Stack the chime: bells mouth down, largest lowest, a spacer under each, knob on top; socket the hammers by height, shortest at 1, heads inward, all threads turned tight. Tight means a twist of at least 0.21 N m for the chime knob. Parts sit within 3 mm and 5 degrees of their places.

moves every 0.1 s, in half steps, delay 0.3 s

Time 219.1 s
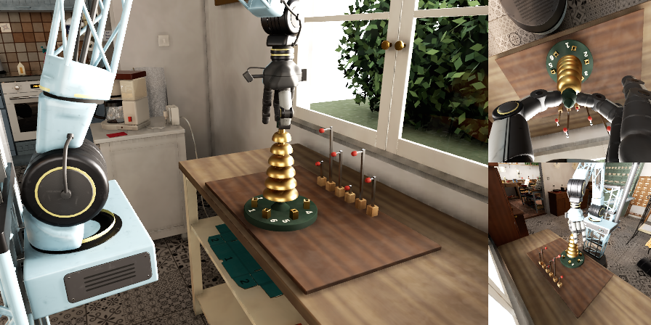C519 R521565500500600500501500600021t500476657i530601674m500520659r470598675e450445425

R501500499501592499500
R501500499500592500500
R501500499501592501500
R501500499500592500500
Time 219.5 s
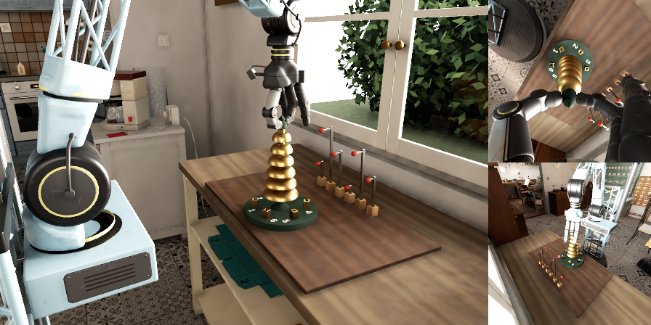C519 R521565500500600500567500574021t500476657i530601674m500520659r470598675e448445427

R500500497501592499500
R500500497501592499500
R500500497501592499500
R500500497500590500500
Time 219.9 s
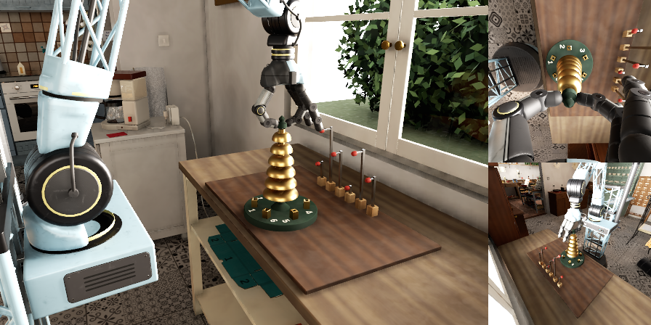C519 R521565500500600500598500519021t500476657i530601674m500520659r470598675e447444428

R500500497500590500500
R500500497500592500500
R500500497501592499500
R499500499501592499500
